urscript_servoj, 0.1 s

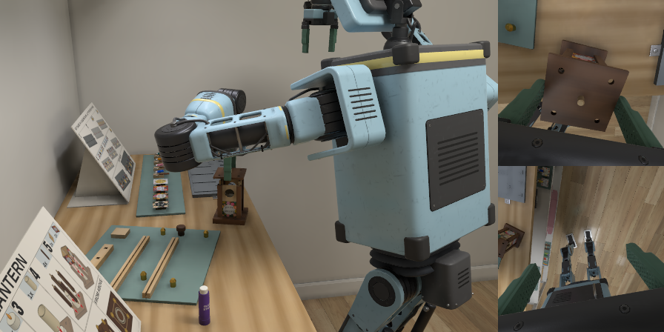R joints 135 23 -80 81 118 -115 67, 417 -113 491, 0 0 -100, 0 -100 0, 110. L joints 78 56 -66 122 80 -101 109, 386 260 151, 1 1 -100, 73 -68 0, 87. Torso joints 499. Base. Camera -634 963 578, 76 -57 -31, -60 -80 1
servoj([2.3491, 0.3996, -1.4047, 1.4123, 2.0680, -2.0022, 1.1699]) # right
rq_move(0) # right
servoj([1.3638, 0.9763, -1.1440, 2.1220, 1.4038, -1.7544, 1.9051]) # left
rq_move(54) # left
set_torso([0.499])
set_base([0.000, 0.000, 0.0000])

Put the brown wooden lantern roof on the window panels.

servoj([1.3549, 0.9767, -1.1483, 2.1280, 1.3947, -1.7480, 1.9040]) # left
rq_move(77) # left
set_base([0.000, 0.000, 0.0002])
